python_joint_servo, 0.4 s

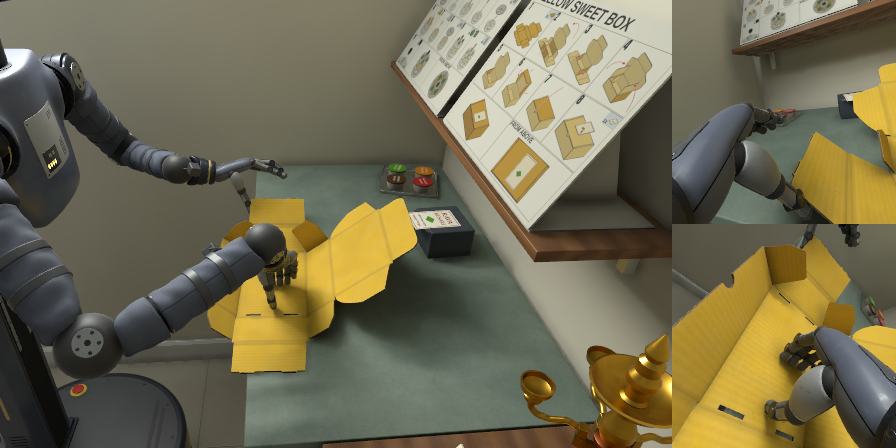R joints 41 33 -43 91 75 -74 -50, 532 -118 18, 8 0 -100, 10 99 1, 55, tips 14 12 124, 20 83 125, 4 82 125, -12 82 122, -27 84 109. L joints 10 40 -42 127 -34 -66 98, 524 182 95, 71 -20 -68, -68 -45 -58, 96, tips 14 15 122, 21 -106 124, 4 -106 126, -13 -107 121, -28 -104 102. Torso joints 723. Base. Camera 534 -965 717, 12 84 -53, 99 -12 4
right.servo_j([0.713, 0.573, -0.744, 1.587, 1.307, -1.293, -0.878])
right.gripper.move(0.055)
right.move_thumb(0.014, 0.012, 0.124)
right.move_index(0.020, 0.083, 0.125)
right.move_middle(0.004, 0.082, 0.125)
right.move_ring(-0.012, 0.082, 0.122)
right.move_little(-0.027, 0.084, 0.109)
left.servo_j([0.166, 0.702, -0.730, 2.224, -0.596, -1.147, 1.706])
left.gripper.move(0.096)
left.move_thumb(0.014, 0.015, 0.122)
left.move_index(0.021, -0.106, 0.124)
left.move_middle(0.004, -0.106, 0.126)
left.move_ring(-0.013, -0.107, 0.121)
left.move_little(-0.028, -0.104, 0.102)
torso.move(0.723)
base.move(0.000, 0.000, 0.000)

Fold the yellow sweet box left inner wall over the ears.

right.servo_j([0.699, 0.570, -0.752, 1.566, 1.300, -1.284, -0.894])
right.gripper.move(0.054)
right.move_thumb(0.020, 0.012, 0.124)
right.move_index(0.020, 0.081, 0.126)
right.move_middle(0.004, 0.081, 0.125)
left.servo_j([0.328, 0.734, -0.661, 2.211, -0.034, -0.997, 1.727])
left.move_thumb(0.016, 0.008, 0.124)
left.move_little(-0.028, -0.104, 0.103)
torso.move(0.722)
